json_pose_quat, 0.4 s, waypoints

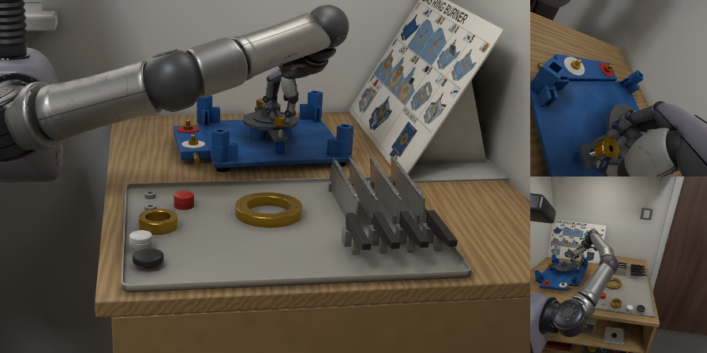R 519 -33 89, 0 0 -100, -49 87 0, 19, tips 13 23 104, 21 55 105, 6 54 105, -9 36 47. Base. Camera 290 -1520 549, 12 93 -36, 99 -13 2
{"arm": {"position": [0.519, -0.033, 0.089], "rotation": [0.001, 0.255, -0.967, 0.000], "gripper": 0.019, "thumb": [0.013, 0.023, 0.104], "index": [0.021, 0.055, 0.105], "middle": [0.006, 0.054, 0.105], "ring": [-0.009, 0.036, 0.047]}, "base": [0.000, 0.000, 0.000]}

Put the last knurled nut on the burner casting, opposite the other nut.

{"arm": {"position": [0.517, -0.033, 0.085], "rotation": [0.001, 0.259, -0.966, -0.001], "gripper": 0.004, "thumb": [0.015, 0.039, 0.099], "index": [0.019, 0.046, 0.103], "middle": [0.005, 0.046, 0.102]}}
